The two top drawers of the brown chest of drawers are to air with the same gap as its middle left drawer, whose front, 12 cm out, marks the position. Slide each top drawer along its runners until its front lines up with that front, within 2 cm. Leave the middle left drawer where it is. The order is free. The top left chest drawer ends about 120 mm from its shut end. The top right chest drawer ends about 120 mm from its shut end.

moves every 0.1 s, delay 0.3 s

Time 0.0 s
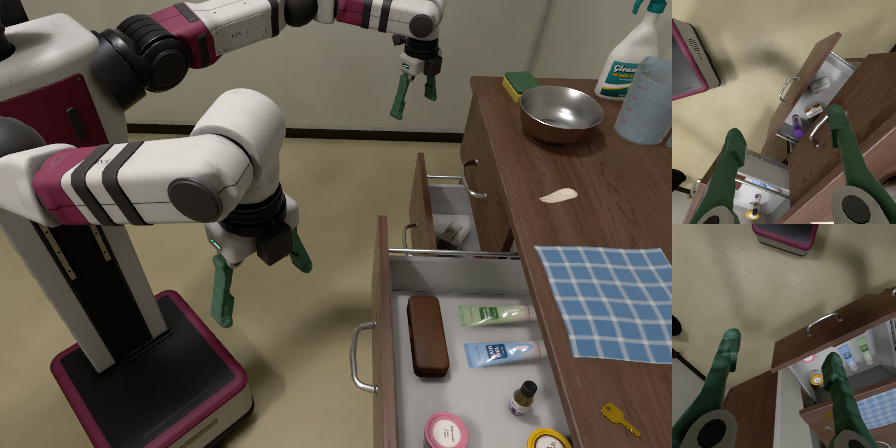C546 R480619339500600500574500568100e421575343 L545653491500600500574500567100e483593485

hold
R500503500 L500502500
R500509500e500509500 L500509500e500509500
R500517500e500519499 L500518500e500517500
R500523500e501528497 L500524500e500523500
R500524500e501528497 L500523500e500523500
R499523500e500524499 L500522500e500521500
R499521500e500521500 L500521500e500521500
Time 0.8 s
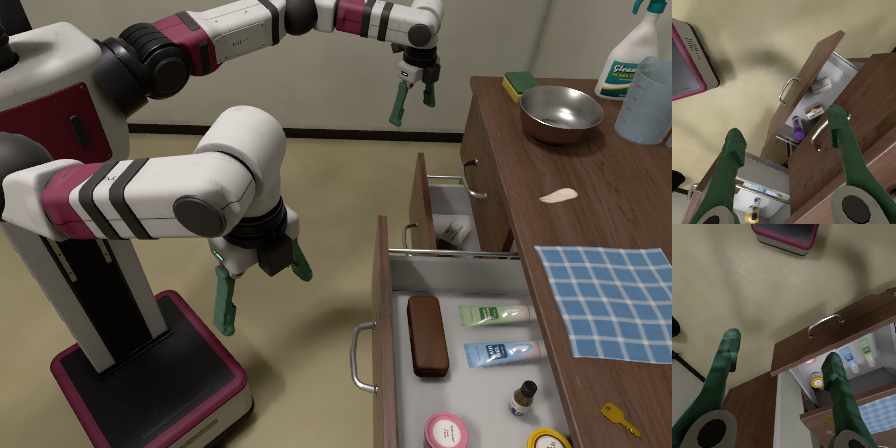C546 R480626339500600500574500568100e421583343 L545660491500600500574500567100e483600485

R499518500e500516501 L500518500e500519500
R500511500e499506504 L500511500e500513500
Re498500503
L499499500
hold
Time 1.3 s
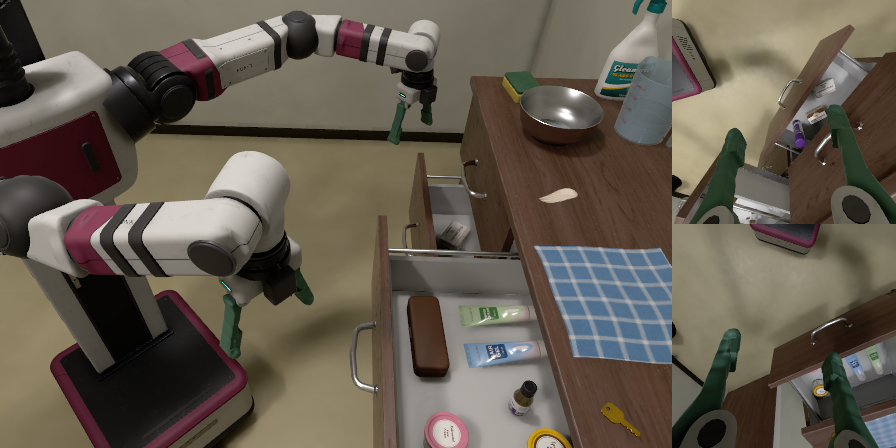C546 R480637339500600500574500568100e421593343 L545670491500600500574500567100e483610485

hold
hold
L503503500501501499460
L506505500503502497460
L512508501505504494460
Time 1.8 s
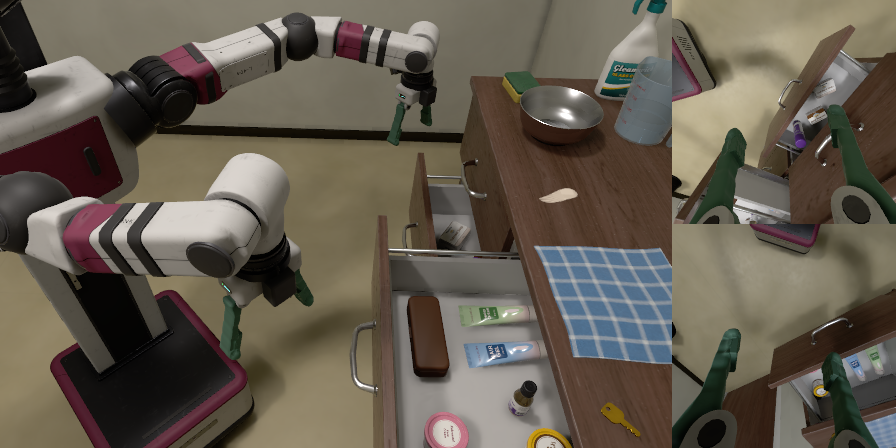C546 R480637339500600500574500567100e421592344 L545670491500600500574500567100e483610485

L517510501507506491460
L522513499508508488460
L524514499509509487460
L524513499509510486467
Re500504499 L523512497509510486500
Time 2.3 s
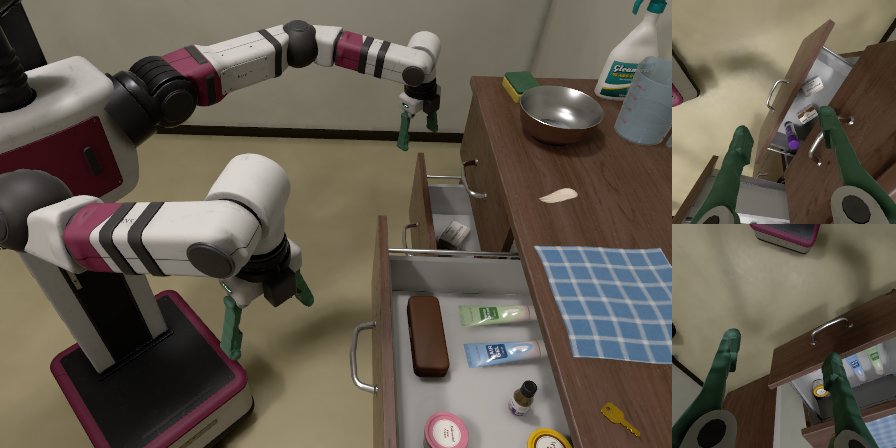C546 R480637339500600500574500567100e421591344 L552675491513599510579484560073e483615485

L521512496509510486500
L519510494508510485500
L517509493508511486500
R499500500 L515508492508511486500
L512506490507511486500
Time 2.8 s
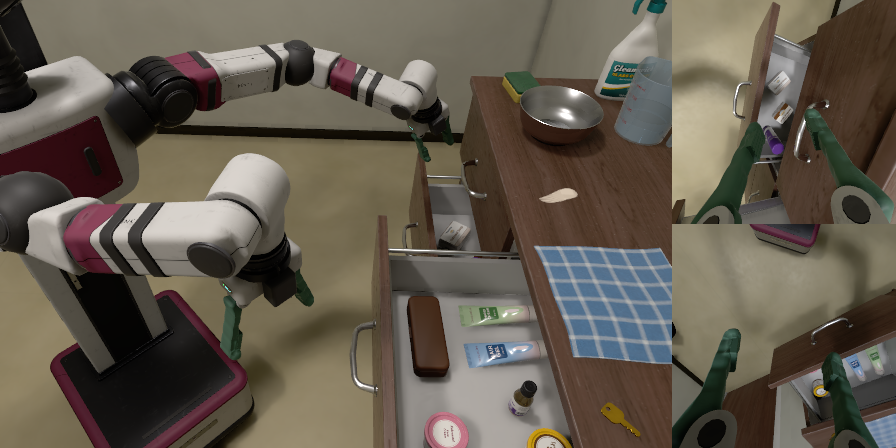C546 R480637339500600500574500567100e421592344 L564682489540589520580455540043e480626486

L509506489507512487500
L506506488507513488500
L503507488507512488500
L503507489506511489500
L503508491505510490500
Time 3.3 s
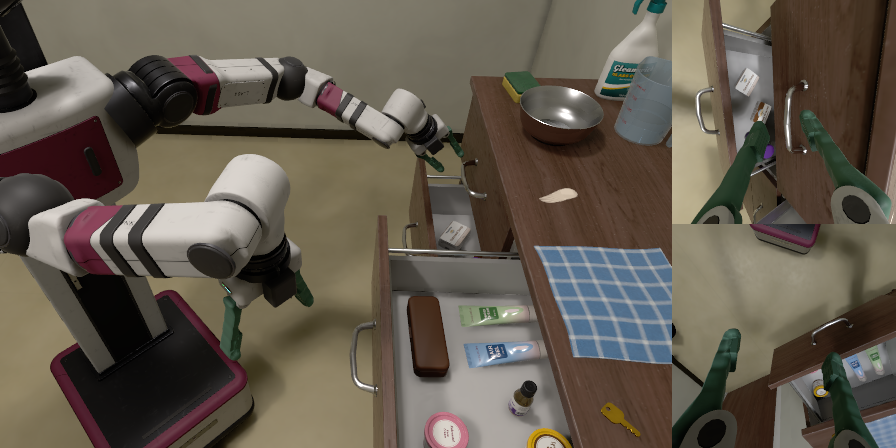C546 R480637339500600500574500568100e421592343 L570685484563575520573434517040e477634488

L502507493503508493500
L501504495502505496500
L500501498
hold
hold
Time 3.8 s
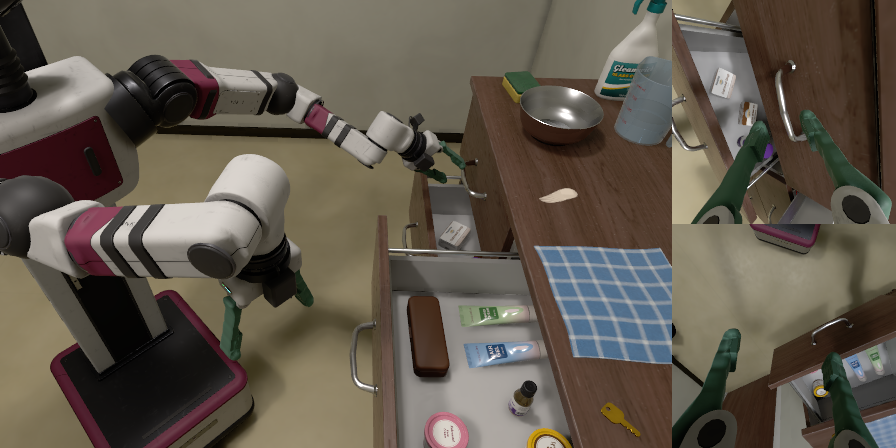C546 R480637339500600500574500568100e421593343 L571689479578562514562422497040e471644488

L503502501500500499500
L507505502
L513510503
L517513504
L517513503
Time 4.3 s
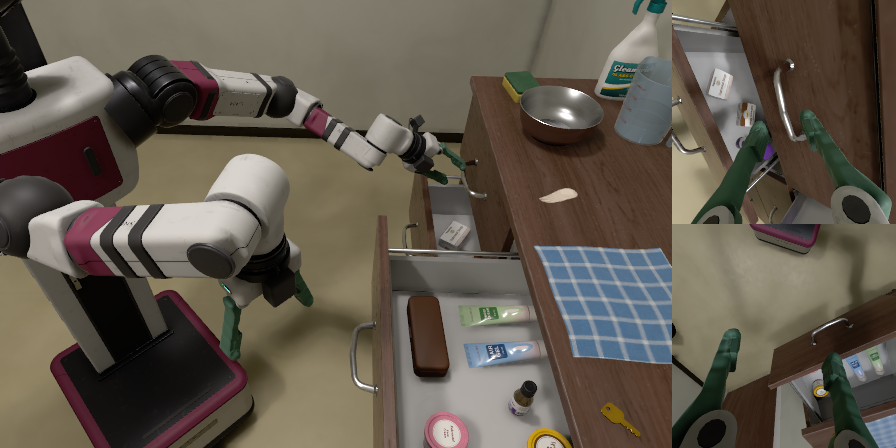C546 R480637339500600500574500568100e421593343 L573690479578561513561421497040e471646487

L515511502500500499482
L511508502
L507505502
L504503501
hold
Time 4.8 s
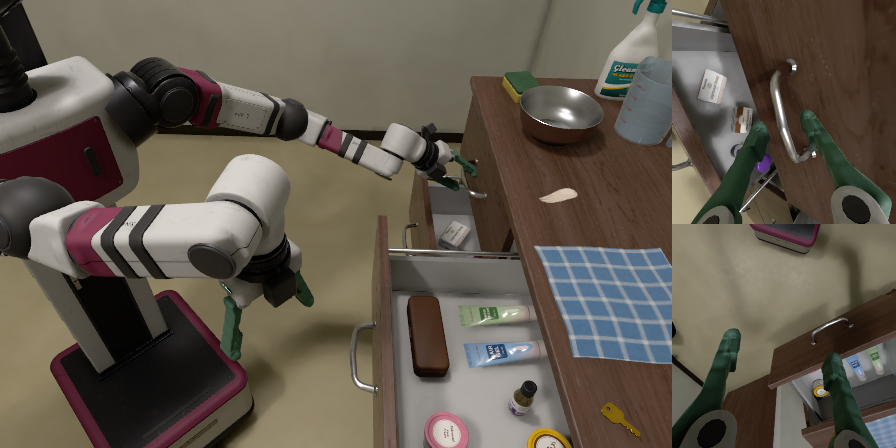C546 R480637339500600500574500567100e421593343 L581696480579560513561421497040e477652475

hold
L499499500500500500472
hold
hold
L500500500
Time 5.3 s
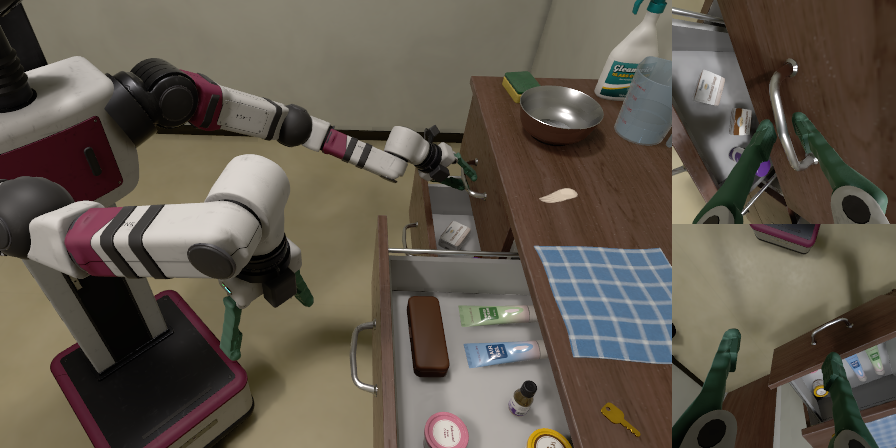C546 R480637339500600500574500568100e421593343 L582697481579560513561421497018e478652473

hold
hold
hold
hold
hold
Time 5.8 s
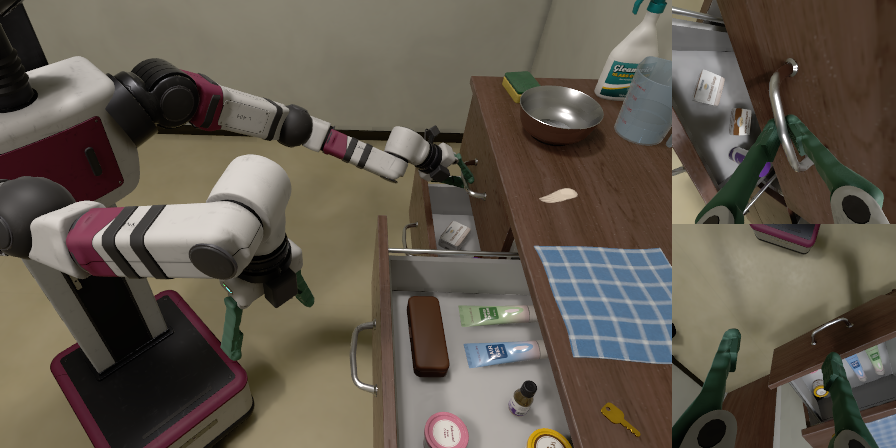C546 R480637339500600500574500567100e421593343 L583698481579560513561421497004e478652472

hold
L496498500
L492498500
L486498500
L479498501
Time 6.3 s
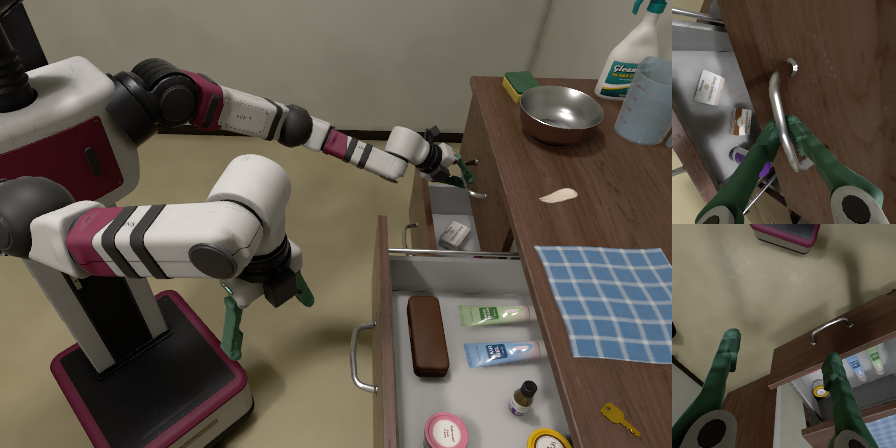C546 R480637339500600500574500567100e421593343 L582698481579560513561421497004e478652473

L472498501
R497498499 L469498501
L469498501
L470498501
L470498501
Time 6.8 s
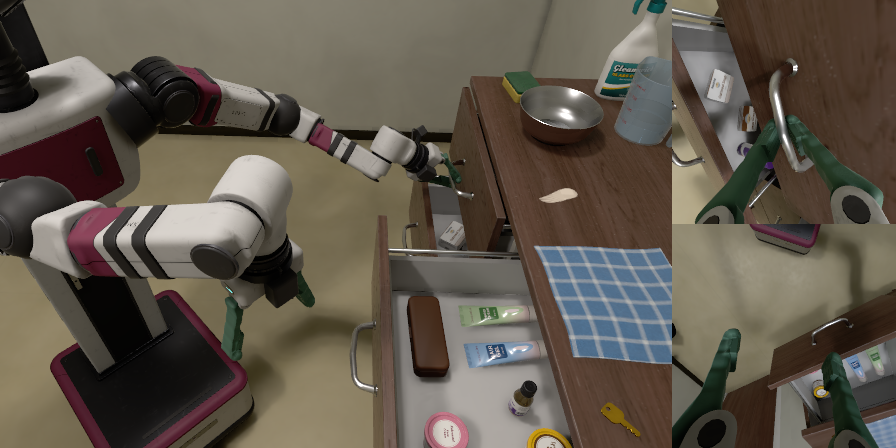C546 R480637339500600500574500568100e421593343 L573698481579560513561421497003e472652482

L471498502
L475498502
L480498501
L486498501
L491498501
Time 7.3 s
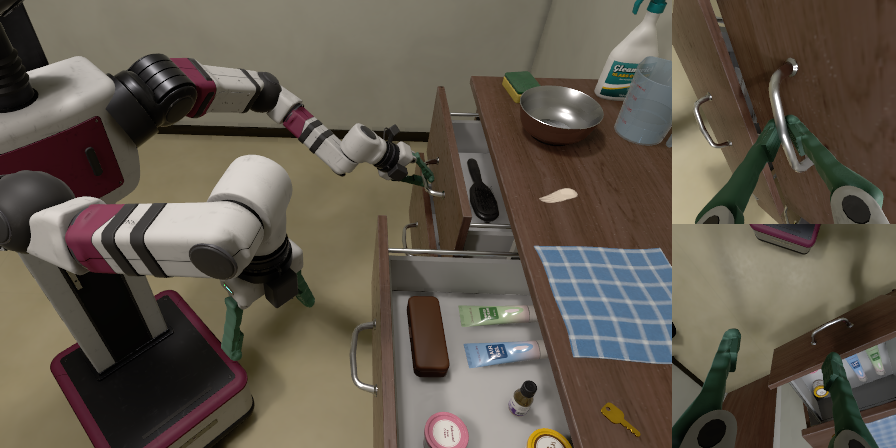C546 R480637339500600500574500567100e421592344 L557698482579560513561421497003e459645496

L495498501
hold
hold
L498498501500500500514
hold
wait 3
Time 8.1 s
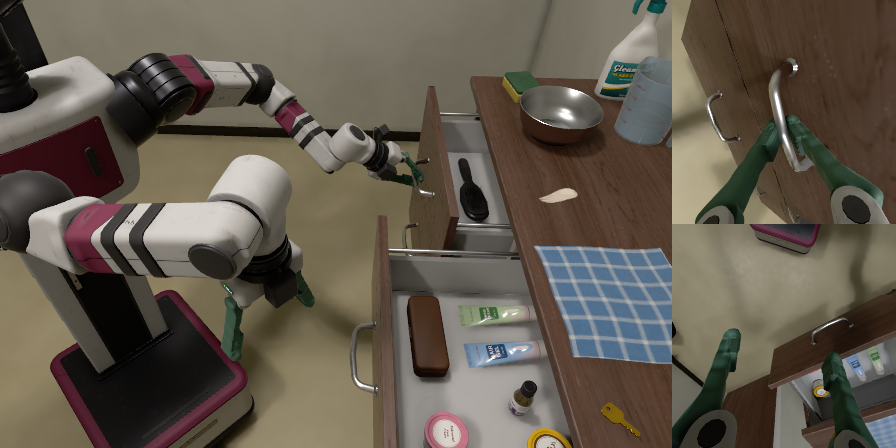C546 R480637338500600500574500567100e421592344 L553698482579560513561421497003e457643498

hold
R500500500 L497497499500500501520
L491492499
L483486498500499500476
L475480495500498499500
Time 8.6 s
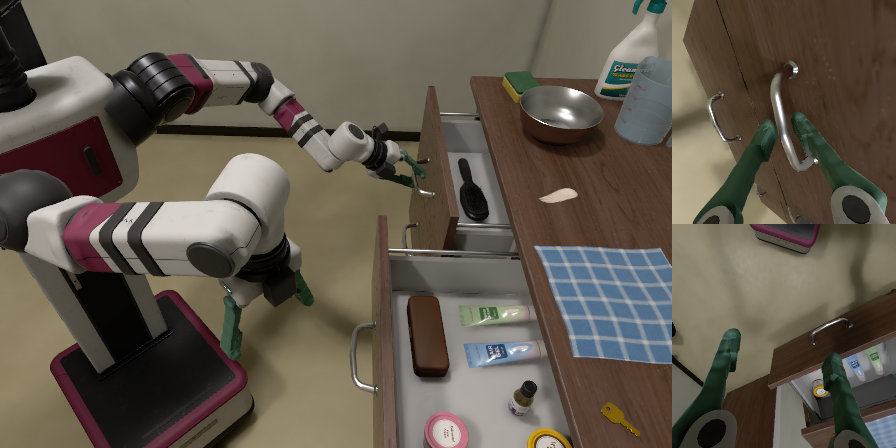C546 R480637339500600500574500568100e421592344 L552697482579560513561421497021e457641499

L469482484496498499500
L467492469488499499500
L468501460483500500500
L469505455482501501500
R500500500 L470506453482502502500
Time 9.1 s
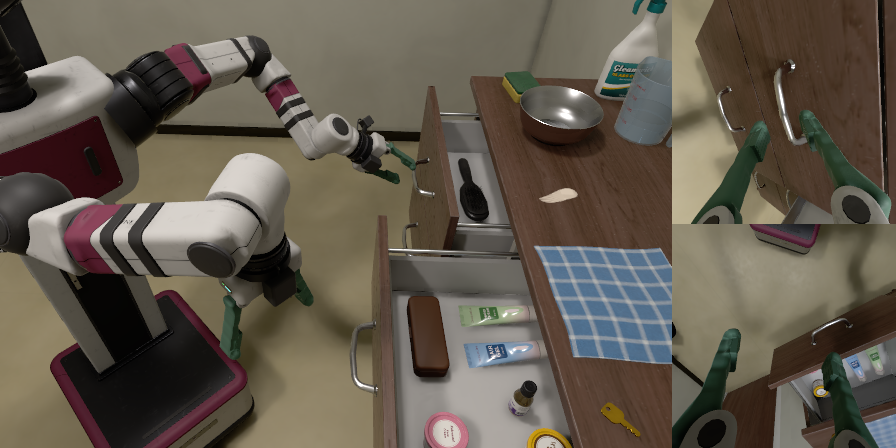C546 R480637339500600500574500567100e421592343 L540689477579560512561420502032e454628505

L472506453481503502500
L472505453481503502500
L473503453481503501500
L475502453481503501500
L477501453481503502500
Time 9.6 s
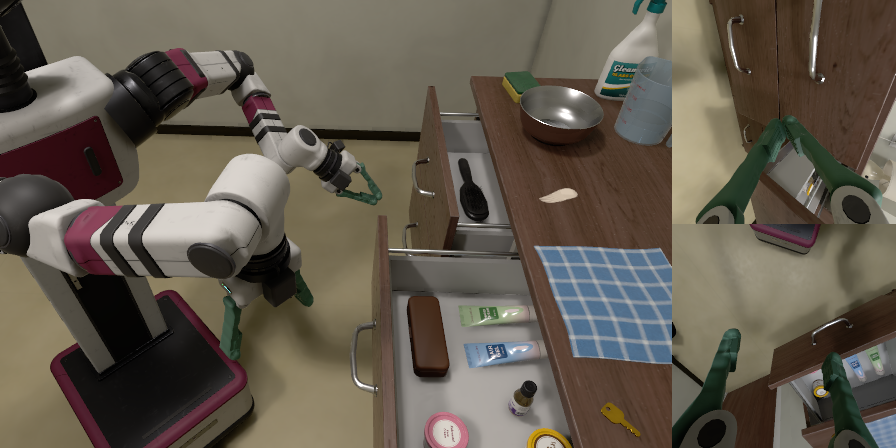C546 R480637339500600500574500567100e421593343 L523692453577562489563427527000e440646503

L480499452481503502500
L485498450481503502500
L490497447481503501500
L495496444481503501500
L499496443481502502500
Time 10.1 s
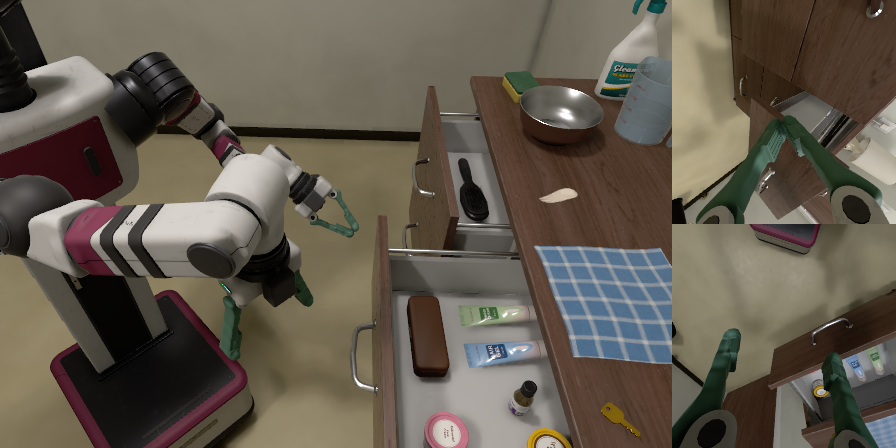C546 R480637339500600500574500568100e421593343 L510692428575556465566441547000e423670485

L502496443481502502500
L504495449483502502500
L507496459484501503500
L508497471487500502500
L507499485491500501500
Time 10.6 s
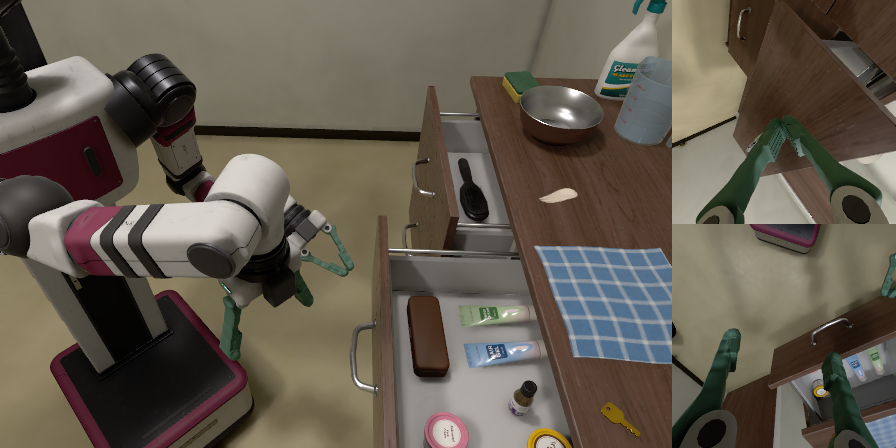C546 R480637339500600500574500567100e421593343 L509690399572543446569462562000e419683457

L504499494495500501500
hold
L500500499
hold
hold
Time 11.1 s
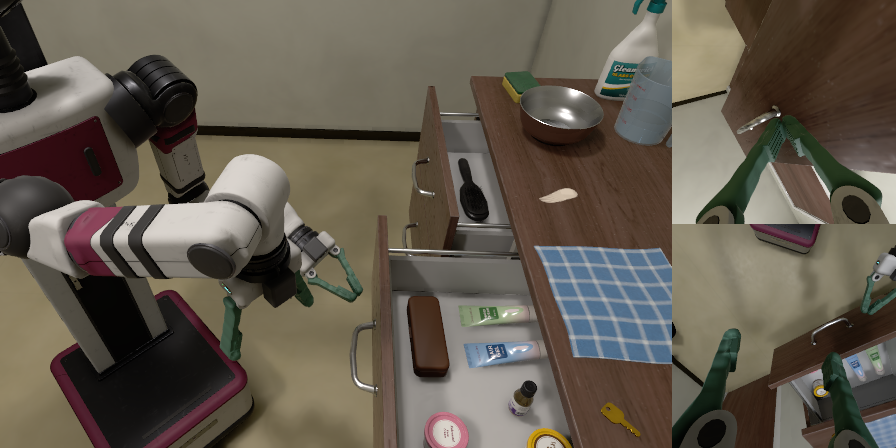C546 R480637339500600500574500568100e421593343 L512689388571535439569476568000e422684452

L505500499
L509500499
L512501499
L513501498
L514501498
L514501499
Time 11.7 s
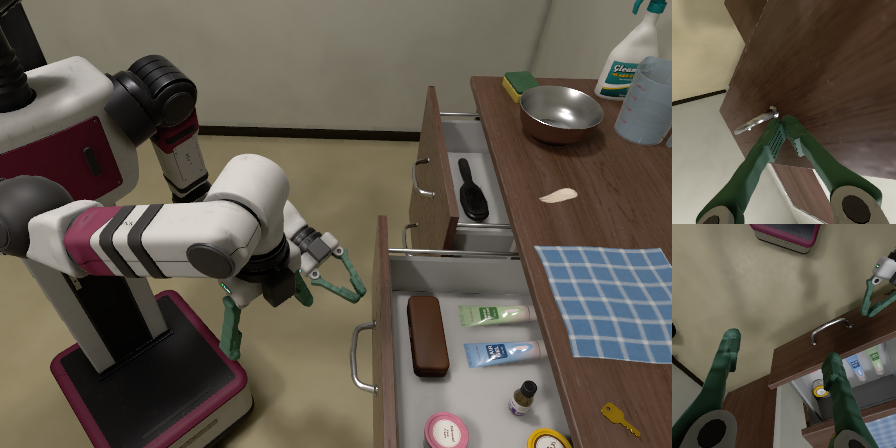C546 R480637339500600500574500568100e421593343 L515690388571535439570476568000e426684453

L515500499
L517500499
L521501498
L525501498
L528500498
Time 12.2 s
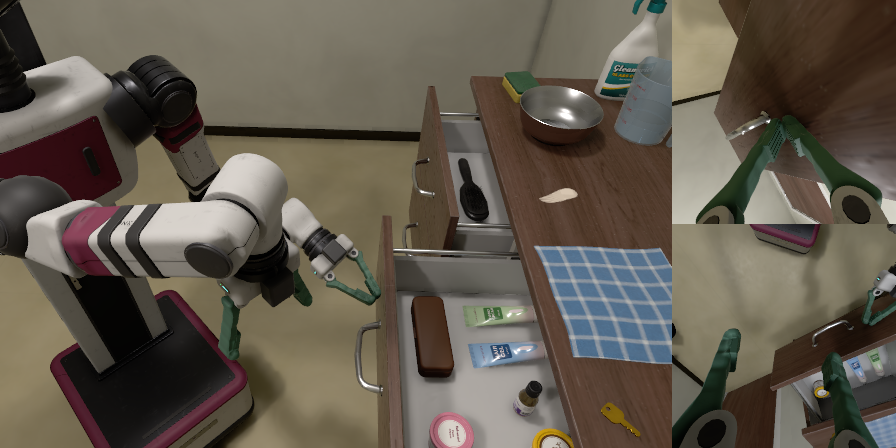C546 R479637339500600500574500567100e421593343 L522690387571535439570476567000e436683455

L529500499500500500500
L530500499
L530500498
L529501498
L527501499500500500500
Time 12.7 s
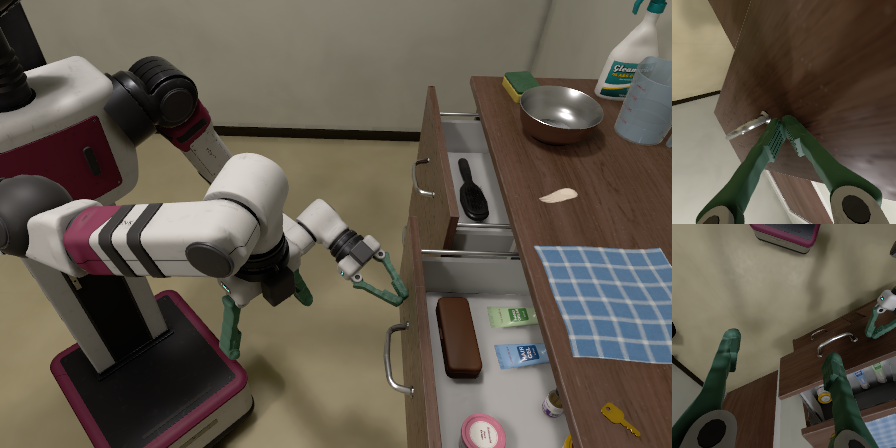C546 R480637339500600500574500568100e421593343 L536690386571535439570476567000e450680456

L523501499
L518500499
L512500500
L508500500
hold
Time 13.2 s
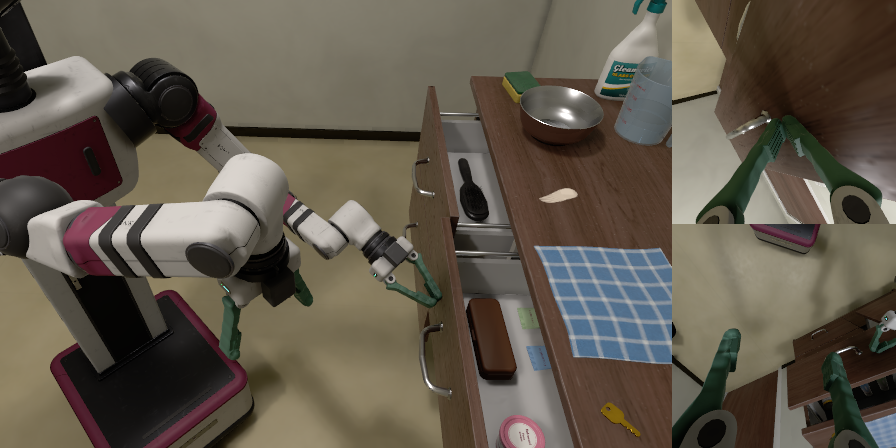C546 R480637339500600500574500567100e421593343 L550690385571534438570476567000e461676453

hold
L501500500
hold
L500500500
L496500500
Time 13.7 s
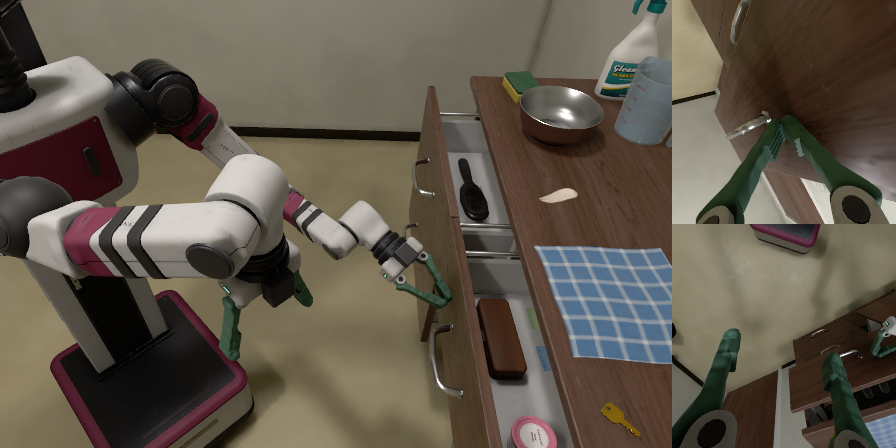C546 R480637339500600500574500567100e421593343 L553690385571535439570476567000e463675453

L488500500500500500540
L476501500500500500540
L466500501500500500540
L462500502500500500540
L463500502500500500540
L472500501500500500540
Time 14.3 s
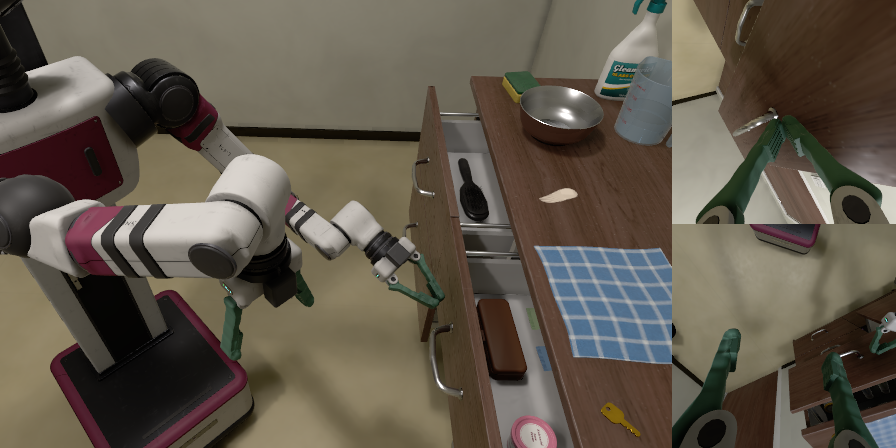C546 R480637339500600500574500568100e421593343 L546690385571535439570476567000e455678455

L483500500500501500540
L492501500500501500540
L498500500500500500532
L500500500
hold
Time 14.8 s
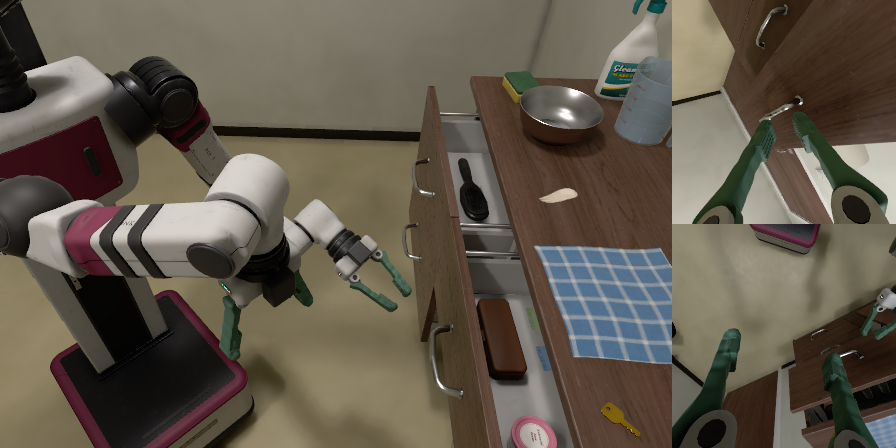C546 R480637339500600500574500568100e421593343 L531690386571535439570475567033e444682456

hold
hold
hold
hold
hold
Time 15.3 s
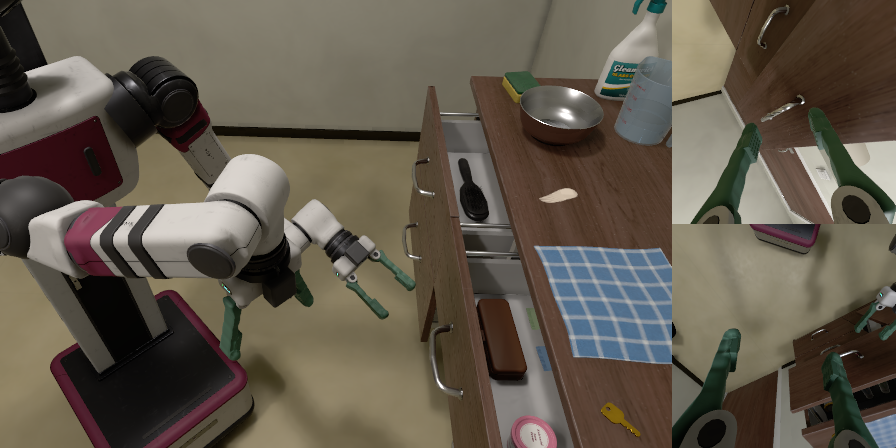C546 R480637339500600500574500567100e421593343 L531690386571535439570475567060e443682456

hold
hold
hold
hold
hold
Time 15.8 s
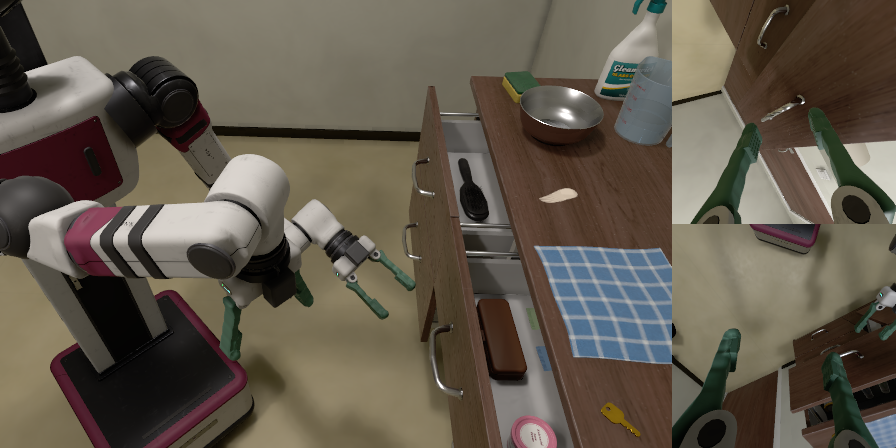C546 R480637339500600500574500567100e421593343 L531690386571535439570475567060e444682456

hold
hold
hold
hold
hold
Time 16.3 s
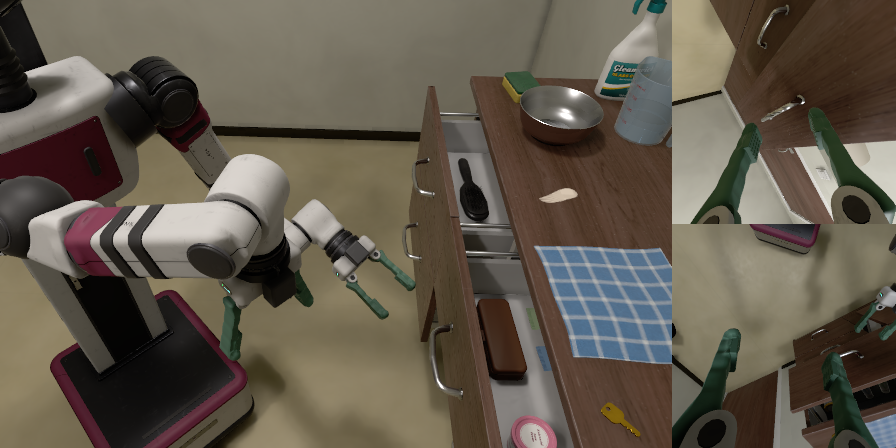C546 R480637339500600500574500567100e421593343 L531690386571535439570475567060e444682456

done
